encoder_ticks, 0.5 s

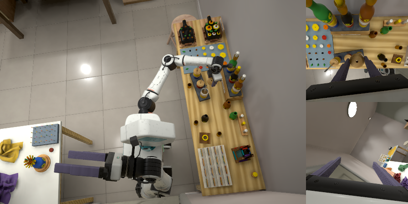R joints 156 -3 -15 30 10 70 -120, -105 -147 1023, -97 8 24, -20 36 -91, 128. L joints 103 64 -86 81 -87 107 31, 481 447 242, 1 1 -100, 24 -97 -1, 57. Torso joints 310. Base. Camera 224 -209 1694, -10 33 -94, 99 0 -10
3828,2010,1881,2391,2160,2839,678,128,3224,2776,1074,2965,1054,3264,2399,57,310,0,0,2048

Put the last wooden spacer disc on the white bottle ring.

3828,2010,1881,2392,2160,2838,678,128,3216,2831,1086,3089,1082,3267,2473,47,310,0,0,2048
